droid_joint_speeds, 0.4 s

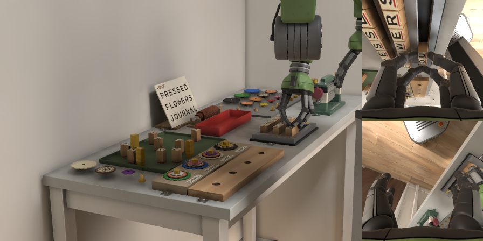R joints -10 -61 95 84 106 163 46, 340 -155 176, 0 0 -100, 34 94 0, 126, tips 18 -74 147, 18 74 147, -18 74 147, -18 -74 147. L joints -30 0 73 16 46 -137 124, 435 22 52, -23 25 -94, -73 -69 0, 18, tips 18 17 147, 18 -17 146, -18 -6 147, -18 8 147. Torso joints 730. Base. Camera -1139 847 497, 93 -28 -24, -30 -95 -3

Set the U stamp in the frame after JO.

[0.00, -0.01, 0.00, 0.01, 0.00, 0.00, 0.00, 0.00, 0.000, 0.000, 0.000, 0.000, 0.000, 0.000, 0.000, 0.000, 0.000, 0.000, 0.000, 0.000, 0.00, -0.03, 0.13, -0.05, 0.06, -0.08, 0.05, 0.74, 0.000, 0.017, 0.001, 0.000, -0.020, 0.003, 0.000, -0.033, 0.001, 0.000, 0.030, 0.001, 0.000, 0.000, 0.000, 0.000]
